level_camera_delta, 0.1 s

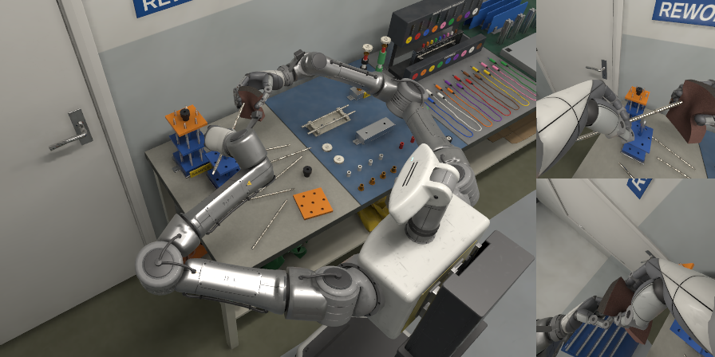R -51 974 1072, -34 9 -94, -94 0 34, 36, tips 13 19 135, 25 73 136, 7 72 136, -11 77 132. L -102 1021 970, 20 77 61, 95 0 -32, 0, tips 18 -43 123, 20 -59 124, 7 -48 68, -11 -47 60. Base. Camera 1362, 1 78 63, 100 -1 0

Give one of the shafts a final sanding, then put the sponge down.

R483499511503500499485t501509500i500497499m500496499r500498500 L498501501500500500500t504472483i506526480m500500500r500500500 B500500500
